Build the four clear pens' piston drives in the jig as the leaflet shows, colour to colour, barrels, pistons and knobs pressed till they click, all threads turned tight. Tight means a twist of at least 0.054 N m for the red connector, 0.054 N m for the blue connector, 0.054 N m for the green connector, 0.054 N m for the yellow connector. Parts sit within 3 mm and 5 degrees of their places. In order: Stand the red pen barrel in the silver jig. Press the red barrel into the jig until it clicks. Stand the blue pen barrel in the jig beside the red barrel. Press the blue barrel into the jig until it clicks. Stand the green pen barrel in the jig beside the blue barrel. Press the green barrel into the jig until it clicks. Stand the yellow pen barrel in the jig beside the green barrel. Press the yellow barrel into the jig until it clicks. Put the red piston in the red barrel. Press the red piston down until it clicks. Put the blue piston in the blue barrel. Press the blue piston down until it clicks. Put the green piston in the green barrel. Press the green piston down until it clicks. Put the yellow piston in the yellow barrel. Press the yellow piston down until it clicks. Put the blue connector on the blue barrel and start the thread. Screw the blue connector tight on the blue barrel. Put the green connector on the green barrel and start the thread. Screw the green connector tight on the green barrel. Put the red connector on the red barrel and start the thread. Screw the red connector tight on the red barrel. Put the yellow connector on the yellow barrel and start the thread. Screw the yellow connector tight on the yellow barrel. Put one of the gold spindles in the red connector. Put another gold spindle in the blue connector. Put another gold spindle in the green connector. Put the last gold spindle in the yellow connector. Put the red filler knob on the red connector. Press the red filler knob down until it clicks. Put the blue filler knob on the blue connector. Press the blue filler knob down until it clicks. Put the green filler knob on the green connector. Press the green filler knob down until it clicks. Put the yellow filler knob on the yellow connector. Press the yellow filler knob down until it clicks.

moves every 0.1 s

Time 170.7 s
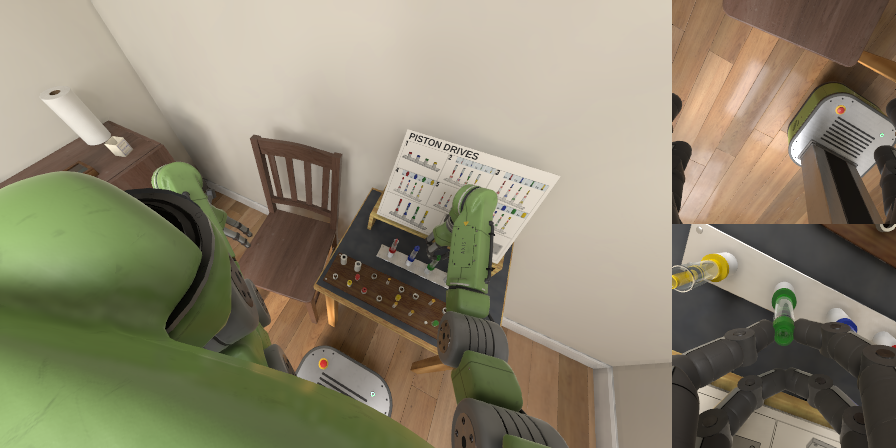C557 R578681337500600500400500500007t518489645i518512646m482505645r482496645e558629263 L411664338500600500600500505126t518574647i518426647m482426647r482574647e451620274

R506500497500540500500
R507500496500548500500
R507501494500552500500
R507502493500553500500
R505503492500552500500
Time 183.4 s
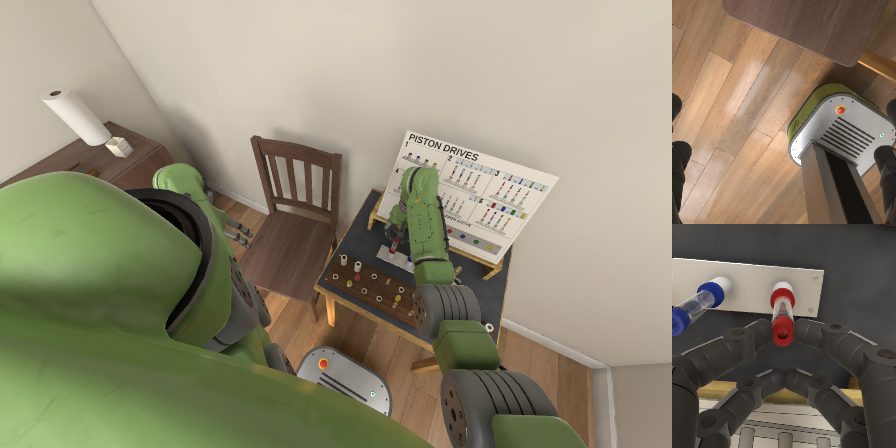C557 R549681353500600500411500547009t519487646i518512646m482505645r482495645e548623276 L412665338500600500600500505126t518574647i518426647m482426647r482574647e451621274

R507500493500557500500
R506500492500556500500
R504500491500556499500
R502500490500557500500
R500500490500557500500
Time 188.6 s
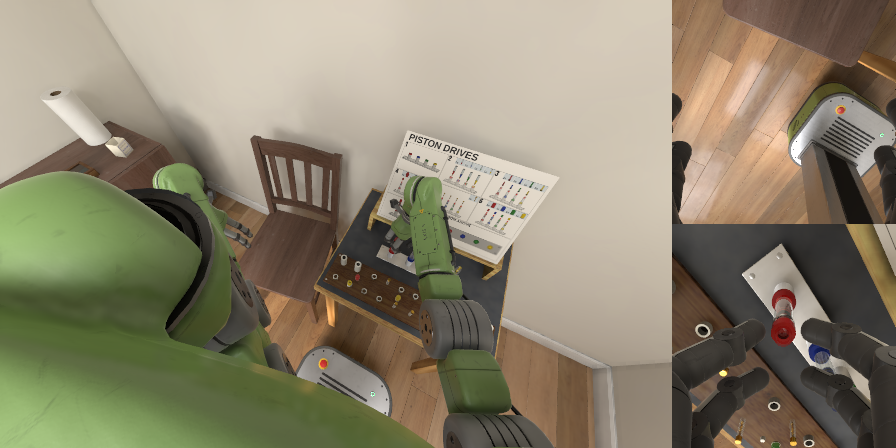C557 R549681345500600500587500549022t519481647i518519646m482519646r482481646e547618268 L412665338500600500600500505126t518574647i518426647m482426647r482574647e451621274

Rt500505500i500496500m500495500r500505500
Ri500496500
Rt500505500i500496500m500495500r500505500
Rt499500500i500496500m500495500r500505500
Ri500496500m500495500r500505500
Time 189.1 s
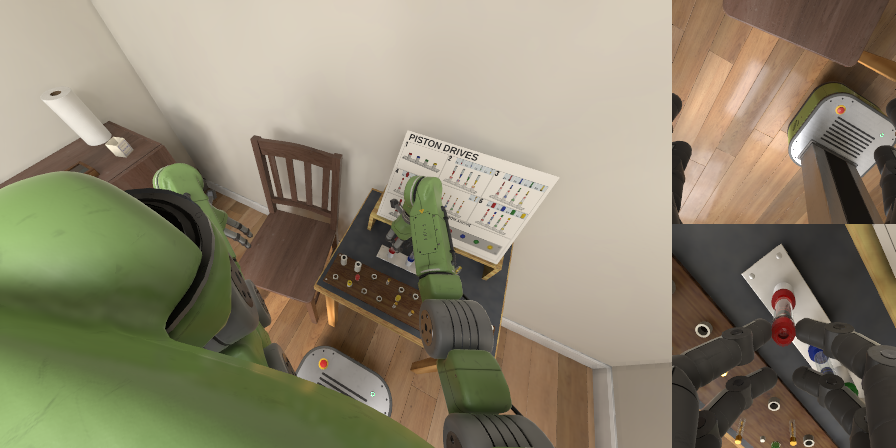C557 R549681345500600500587500549013t519486647i518515647m482513646r482487647e547618268 L412665338500600500600500505126t518574647i518426647m482426647r482574647e451621274

Rt500499500i500501500m500495500r500505500
Ri500501500m500495500r500505500
Rm500495500r500505500
Rm500495500r500505500
Rt500508497i500490496m500492496r500508496
Rt500515494i500480491m500482490r500518490
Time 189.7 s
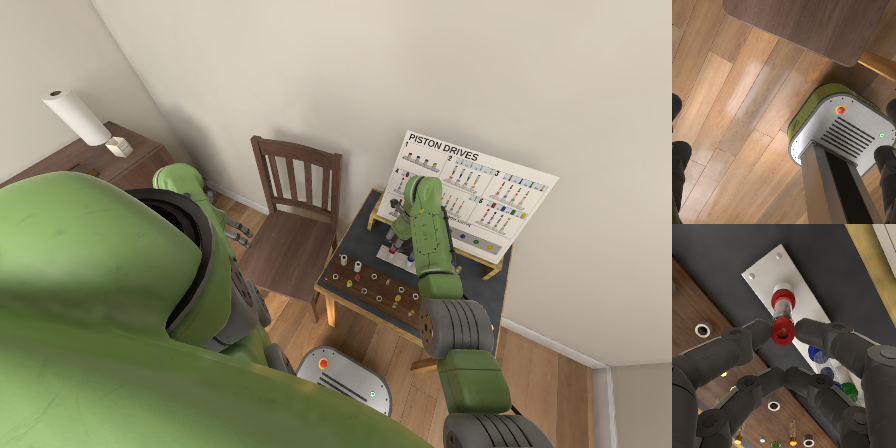C557 R549681345500600500587500548011t518486646i518514646m482506646r482494647e547618268 L412665338500600500600500505126t518574647i518426647m482426647r482574647e451621274

R500500499500501500500t500520491i500473487m500475485r500525485
R500500499500504500500
R499499498500509500500
R497499497500521500500
R495500497500533500500
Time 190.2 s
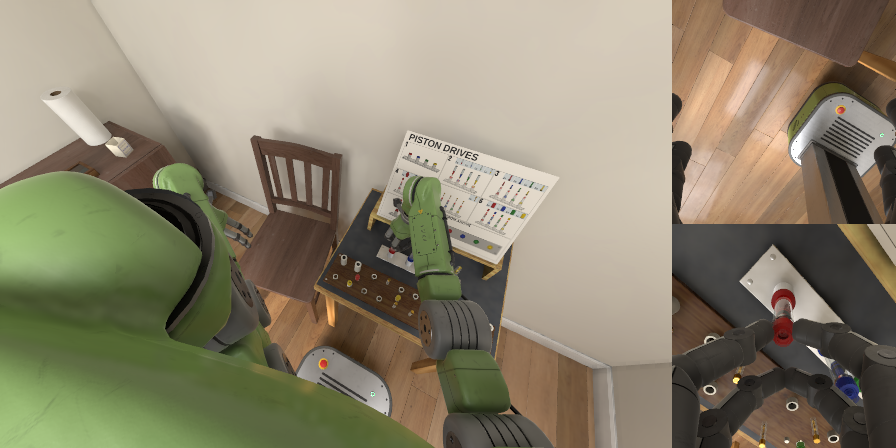C557 R548681345500600500596500527009t518487646i518513646m482505646r482495646e547619268 L412665338500600500600500505126t518574647i518426647m482426647r482574647e451621274

R493500498500546500500
R492500499500555500500
R492500501500559500500
R493500503500560500500
R494500505500560500500
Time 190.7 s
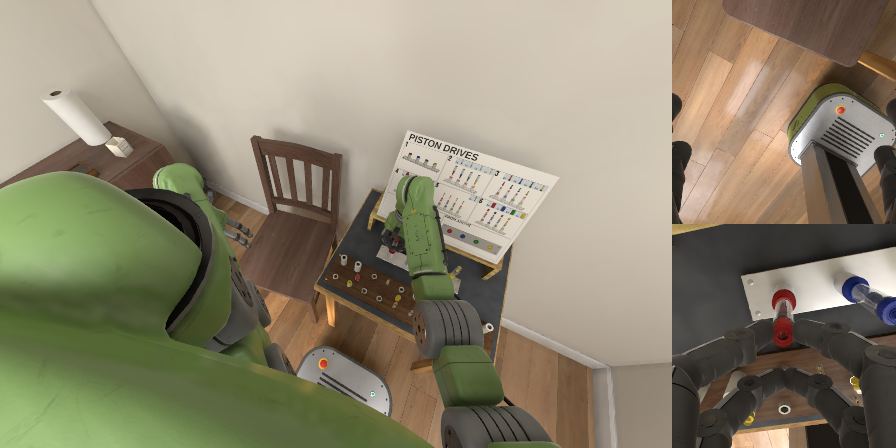C557 R544681346500600500573500432009t518487646i518513646m482505646r482495646e546622269 L412665338500600500600500505126t518574647i518426647m482426647r482574647e452621274

R495500506500560500500
R497500507500561500500
R499500508500561500500
R501500508500560500500e500496509 Le500501501
R502500507500560500500
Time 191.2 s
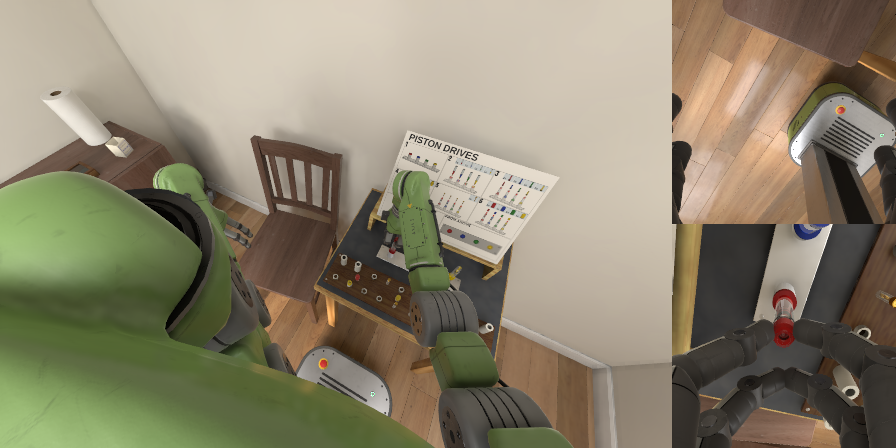C557 R543681350500600500472500404009t518488646i518513646m482505646r482495646e545622273 L412665338500600500600500505126t518574647i518426647m482426647r482574647e452621274

R504500506500560500500
R506500506500560500500
R508500505500560500500
R509500503500560500500
R509500501501560500500
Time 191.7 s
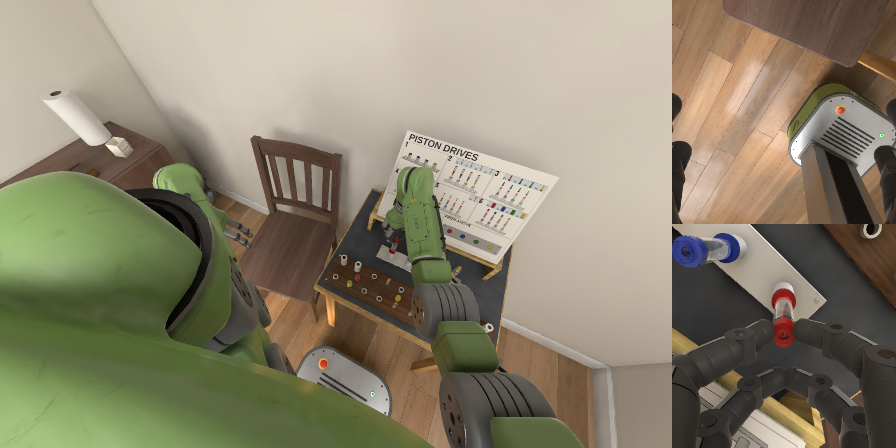C557 R546681353500600499404500471009t518488646i518513646m482505646r482495646e546622276 L412665338500600500600500505126t518574647i518426647m482426647r482574647e452621274

R510500499501560500500
R510500497500560500500
R509500495500560500500
R507500493500560500500
R506500492500560500500
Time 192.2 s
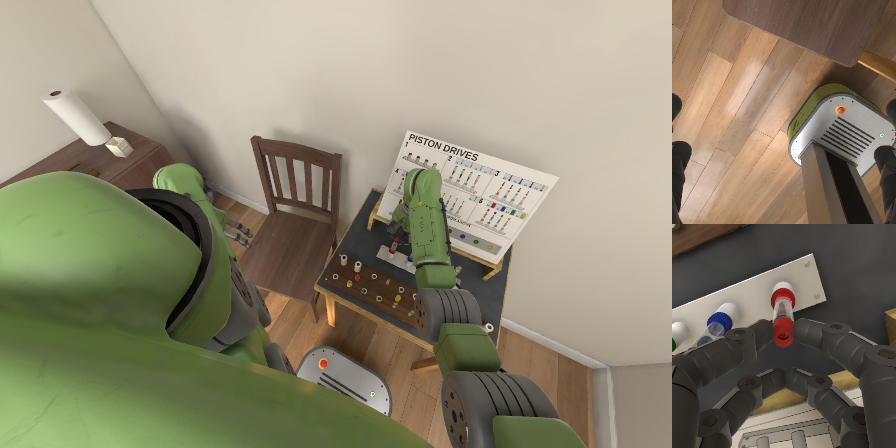C557 R550681352500600500432500573009t518488646i518513646m482505646r482495646e548624275 L412665338500600500600500505126t518574647i518426647m482426647r482574647e451621274

R505500491500560500500
R503500490500560500500
R501500490500560500500
R499500490500558500500
R498500492500548500500
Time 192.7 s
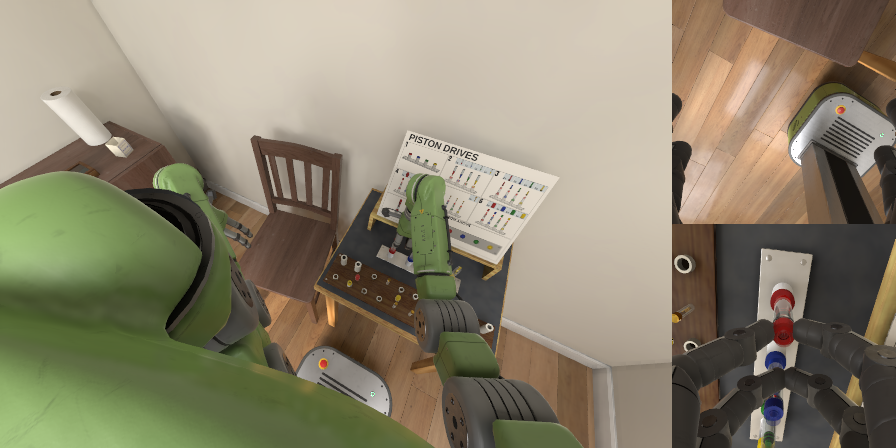C557 R551681347500600500542500591009t518488646i518513646m482505646r482495646e548629271 L412665338500600500600500505126t518574647i518426647m482426647r482574647e451621274

R498500494500535500500t500513494i500480491m500482490r500518490
R499499496500519500500t500505498i500493497m500494497r500506497
R500498498t500499500i500501500m500501500r500499500
Rt500499500i500501500m500501500r500499500
Rt500498500i500501500m500502500r500498500
R501499499500500500500t500498500i500502500m500502500r500498500
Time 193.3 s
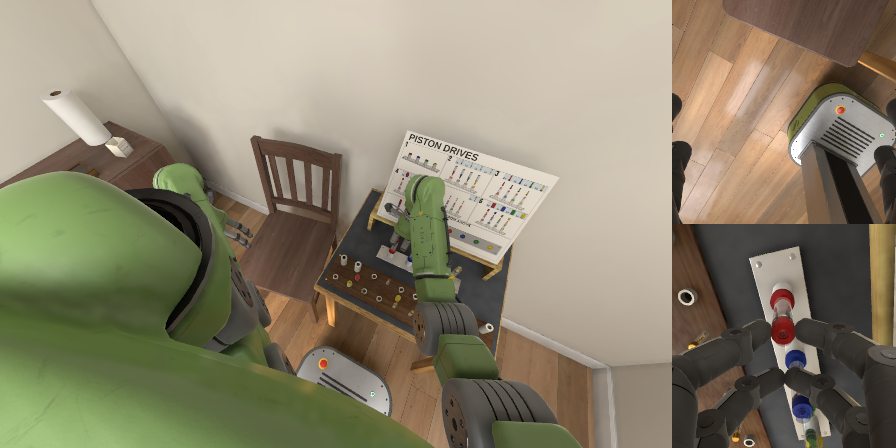C557 R551681346500600500562500578013t518485647i518515646m482508646r482493646e548630270 L412665338500600500600500505126t518574647i518426647m482426647r482574647e451621274

Rt500495500i500506500m500507500r500493500
Rt500494500m500510500r500490500
Rt500496500i500503500r500490500
Rt500500499m500506500
R500499499500497500500t500502500i500499500
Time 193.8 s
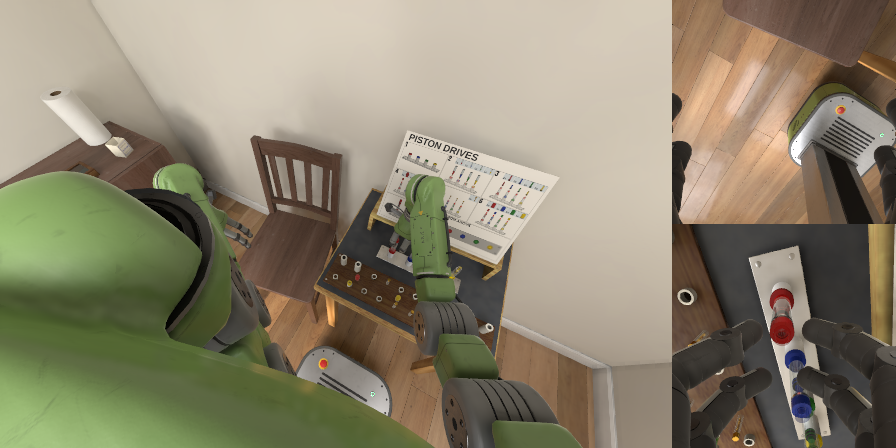C557 R551681346500600500562500578024t518479647i518520646m482517646r482483646e548630270 L411665338500600500600500505126t518574647i518426647m482426647r482574647e451621274

R501499501500482500500
R503499503500464500500
R503499506500451500500
R502499508501444500500
R500499508501442500500
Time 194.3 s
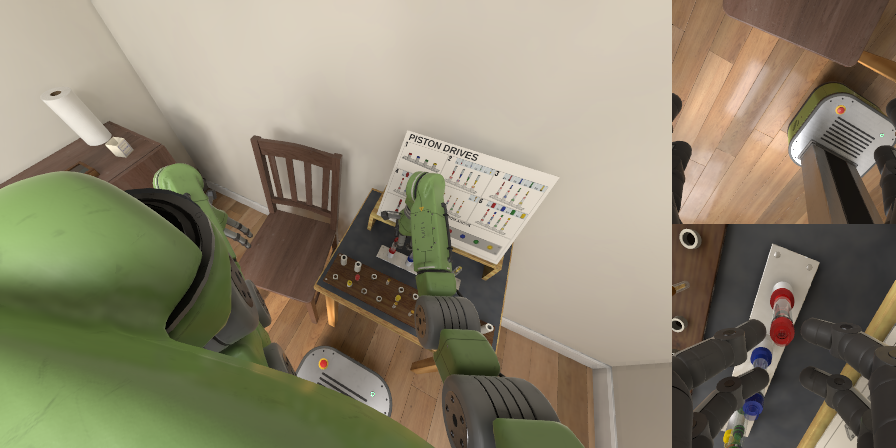C557 R551681349500600500511500599021t518481647i518519646m482518646r482481646e548627272 L411665338500600500600500505126t518574647i518426647m482426647r482574647e451621274

R498500507500441500500
R495499506500441500500
R494498505500440500500
R493499504500441500500
R493499503500441500500
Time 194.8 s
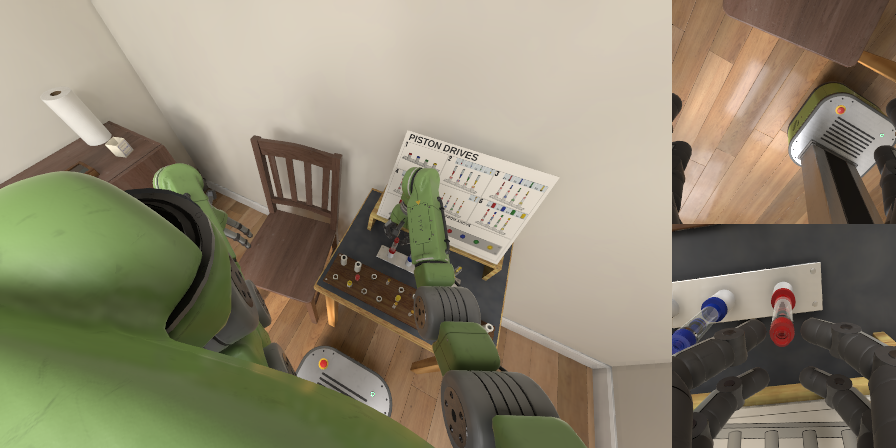C557 R549681353500600500411500546021t518481647i518519646m482518646r482481646e547623276 L411665338500600500600500505126t518574647i518426647m482426647r482574647e451621274

R492499500500441500500
R491500498500441501500
R492500497500441501500
R493500495501441500500
R493499493501441500500
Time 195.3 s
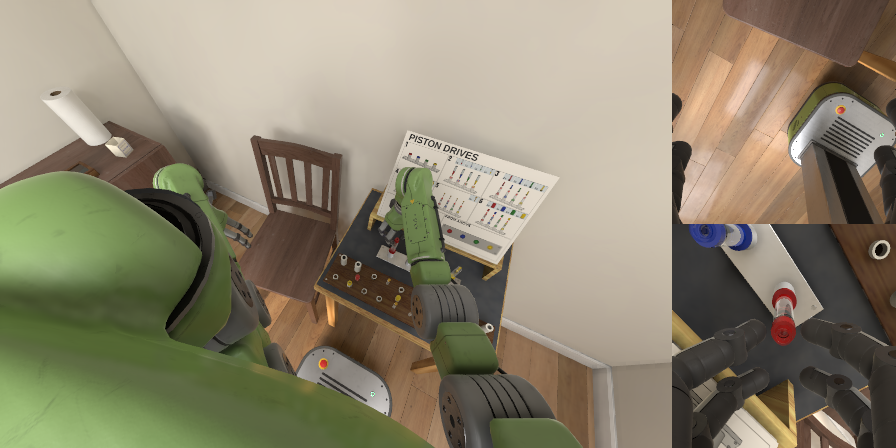C557 R544681353500600500418500442021t518481647i518519646m482518646r482481646e546622275 L412665338500600500600500505126t518574647i518426647m482426647r482574647e451621274

R494499491500441500500
R496499491500440500500
R498499490500440500500
R500500490500441500500
R502500490500441500500
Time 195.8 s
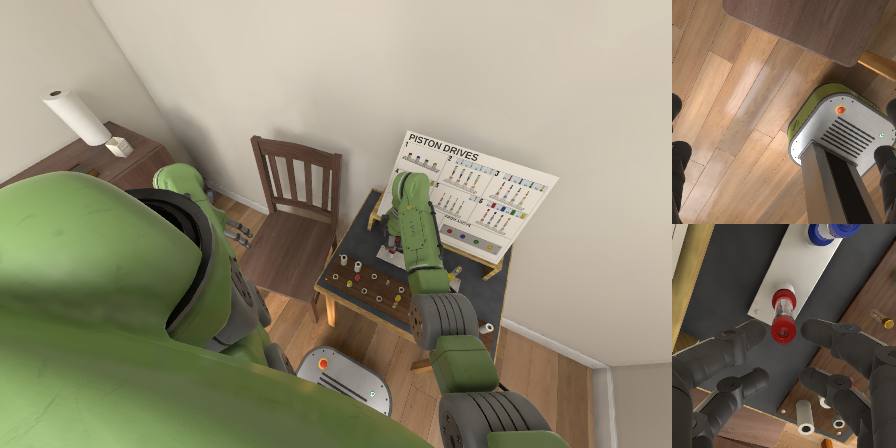C557 R542681349500600500503500400021t518481647i518519646m482518646r482481646e545622271 L412665338500600500600500505126t518574647i518426647m482426647r482574647e451621274

R504499490500441500500
R506499491500441500500
R507500493500441500500
R508500495500441501500
R509499496500441500500
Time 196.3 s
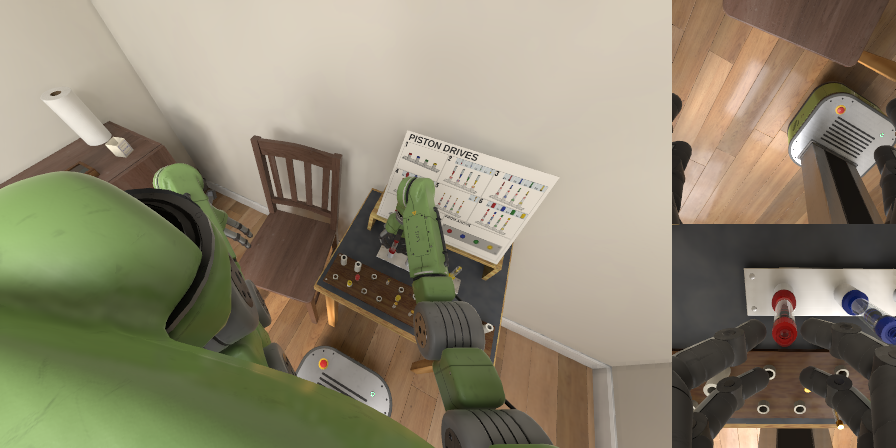C557 R545681345500600500594500466021t518481647i518519646m482518646r482481646e546621268 L412665338500600500600500505126t518574647i518426647m482426647r482574647e451621274

R510499498500442500500
R508500499500450500500
R506499500500461500500
R504499500500475500500
R502499500501487500500
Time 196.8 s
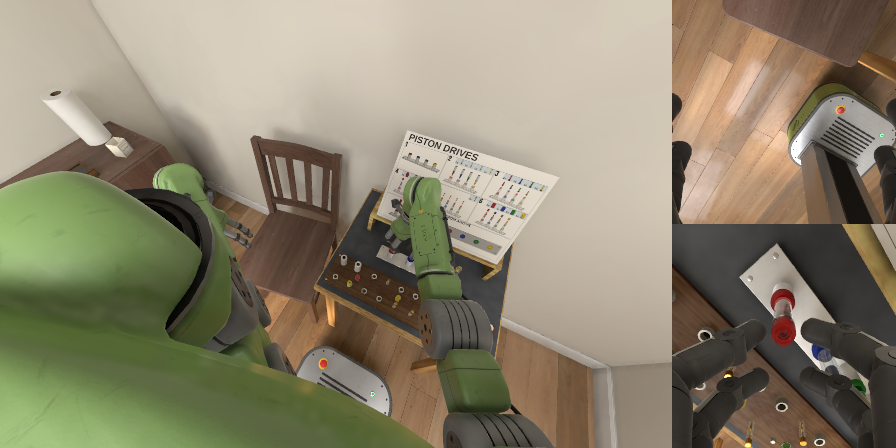C557 R549681345500600500591500542021t518481647i518519646m482518646r482481646e547619268 L411665338500600500600500505126t518574647i518426647m482426647r482574647e451621274

hold
R500499499500499500500
hold
hold
R502499498
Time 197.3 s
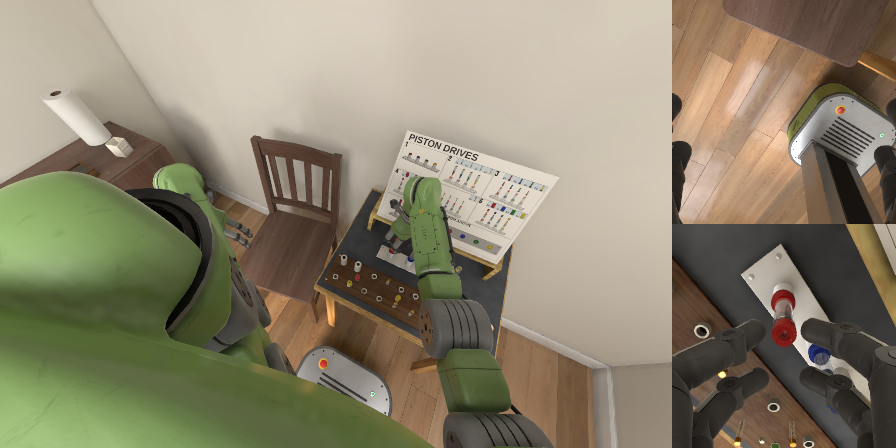C557 R549681345500600500587500549021t518481647i518519646m482518646r482481646e547619268 L412665338500600500600500505126t518574647i518426647m482426647r482574647e451621274

Rt500503500i500498500m500498500r500502500
Rt500505500i500496500m500496500r500504500
R501499499t500505500i500496500
Rt500505500i500496500m500496500r500504500
Rt500500499i500496500m500496500r500504500
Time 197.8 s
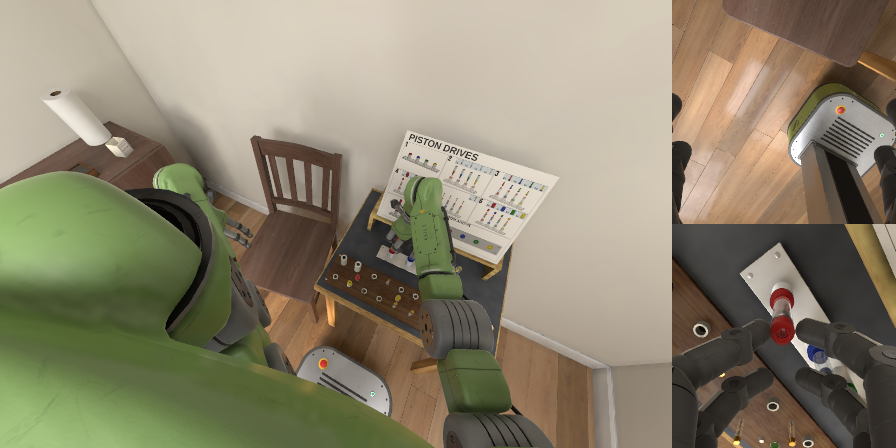C557 R549681345500600500587500549014t518485647i518515646m482515646r482485646e548619268 L412665338500600500600500505126t518574647i518426647m482426647r482574647e451621274

Rt500500499i500496500r500504500
Ri500501500m500496500r500504500
Ri500501500m500496500r500504500
R500499499r500504500
Rt500501500m500496500r500504500
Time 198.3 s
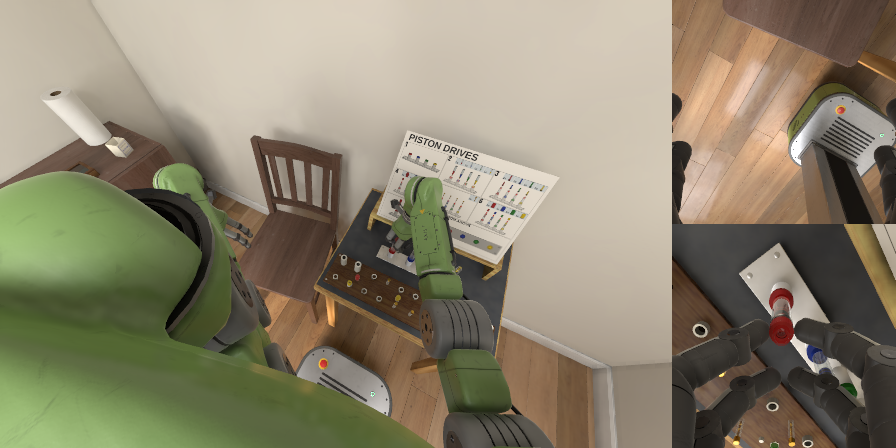C557 R549681345500600500587500548014t518484647i518515647m482509646r482490646e548618268 L412665338500600500600500505126t518574647i518426647m482426647r482574647e451621274

Rt500501500m500496500r500504500
Rm500496500r500504500
Rt500503499i500496499m500497499r500503499
Rt500510496i500486494m500488494r500513494
Rt500516493i500477489m500479488r500521488
Rt500518492i500475487m500477486r500524486
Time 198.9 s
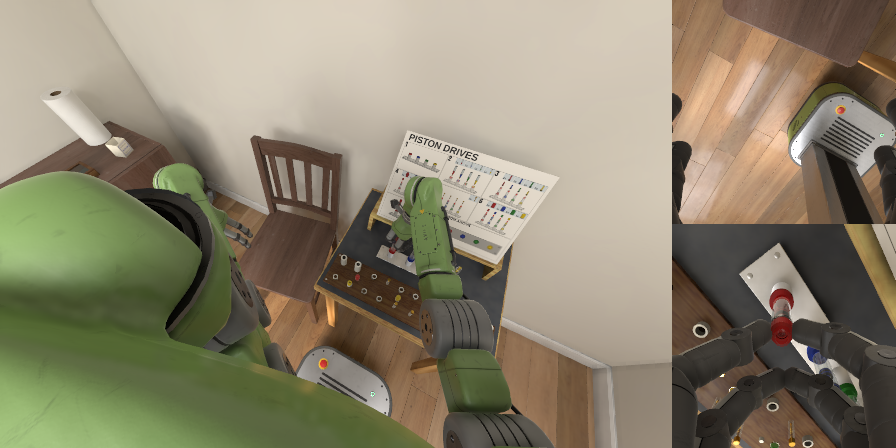C557 R549681345500600500587500548009t518486646i518512646m482505645r482495646e548618268 L412665338500600500600500505126t518574647i518426647m482426647r482574647e451621274

Rt500518492m500477486
R500499498500504500500i500476488m500477487
R499499498500509500500
R497499498500521500500
R495499497500534500500
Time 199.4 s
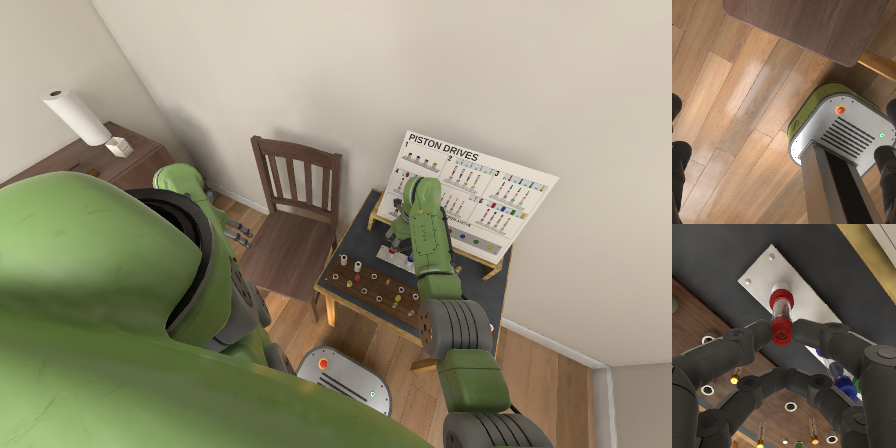C557 R549681345500600499596500528009t518487646i518512646m482505645r482495646e547619268 L412665338500600500600500505126t518574647i518426647m482426647r482574647e451621274

R493499498501546500500
R491500499501555500500
R491499501500559500500
R492499503500560500500
R494500504500560500500
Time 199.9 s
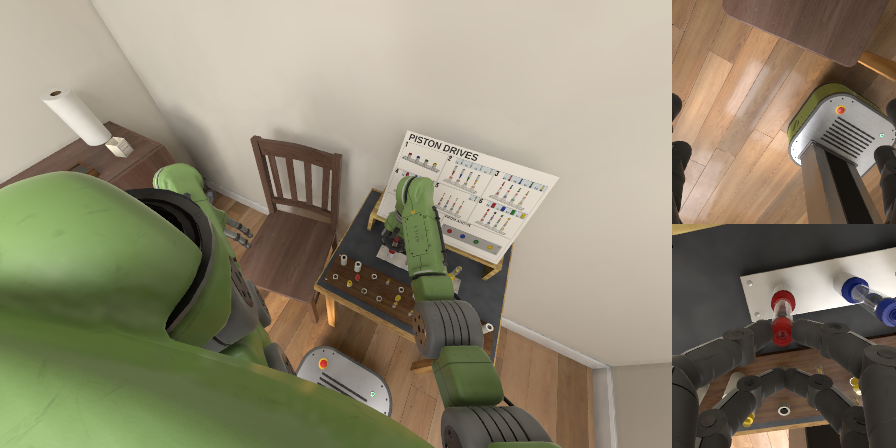C557 R544681346500600500573500432009t518487646i518512646m482505645r482495646e546622268 L412665338500600500600500505126t518574647i518426647m482426647r482574647e451621274

R495499506500560500500
R497499507500561500500
R498499507500561500500
R501500508500560500500
R503500507501560500500
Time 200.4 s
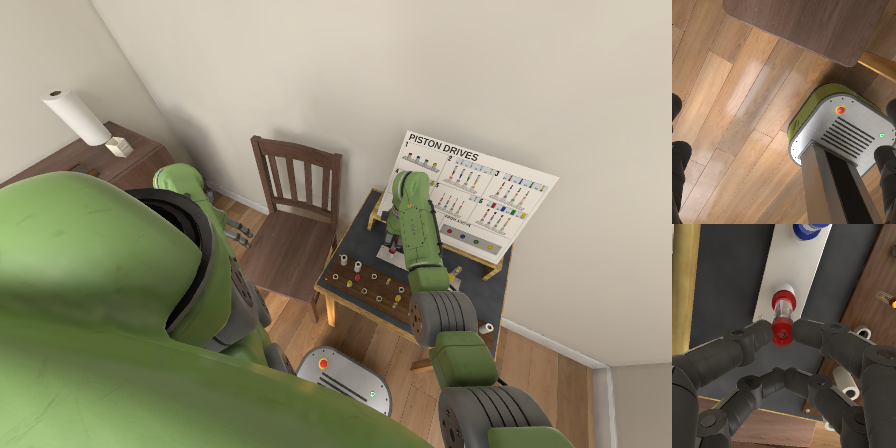C557 R543682350500600499482499402009t518487646i518512646m482505645r482495646e545622273 L412665338500600500600500505126t518574647i518426647m482426647r482574647e451621274

R505499506501560500500
R506500506500560500500
R507500505500560500500
R508499503500560500500
R509499500500560500500
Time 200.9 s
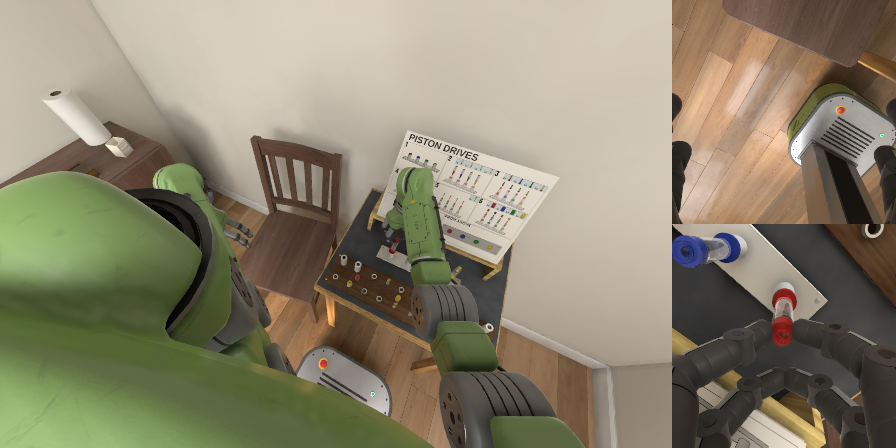C557 R546682353500600500402500482009t518487646i518512646m482505645r482495646e546622276 L412665338500600500600500505126t518574647i518426647m482426647r482574647e451621274

R510500498500560500500
R509500497500560500500
R509500495500560500500
R508500493500560500500
R506500492500560500500
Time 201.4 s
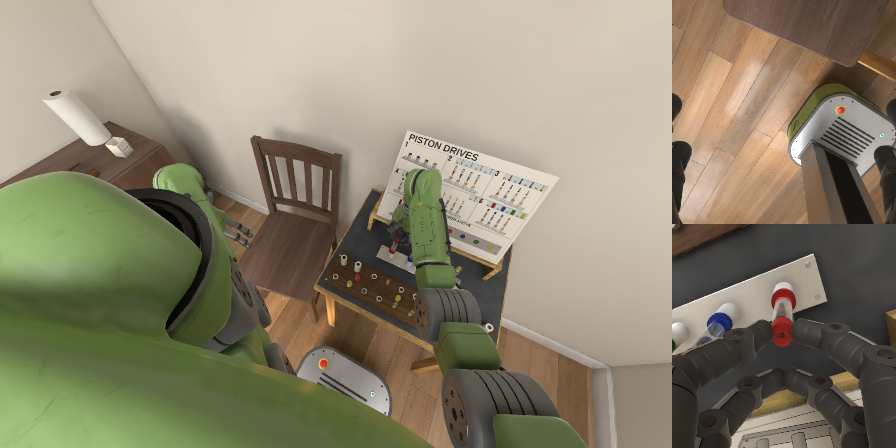C557 R551682352500600500440500580009t518487646i518512646m482505645r482495646e548625275 L412665338500600500600500505126t518574647i518426647m482426647r482574647e451621274

R504500491500560500500
R503500490500560500500
R501500489500560500500
R499500490500558500500
R498500492500548500500
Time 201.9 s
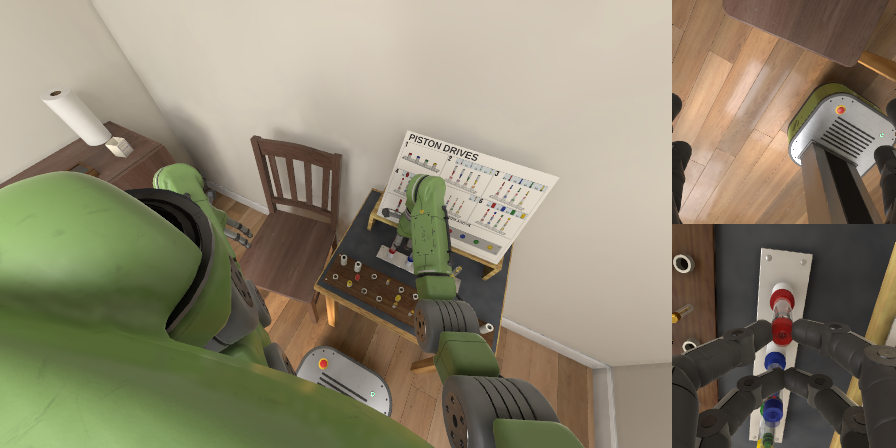C557 R551682347500600500542500591009t518487646i518512646m482505645r482495646e548629271 L411665338500600500600500505126t518574647i518426647m482426647r482574647e451621274

R498499494500535500500t500513494i500482492m500483491r500518490
R499499496500519500500t500504498i500493498m500494497r500506497
R500498498t500499500i500501500m500501500r500499500
Rt500499500i500501500m500501500r500499500
Rt500498500i500502500m500501500r500498500
R500498499500500500500t500498500i500502500m500502500r500498500
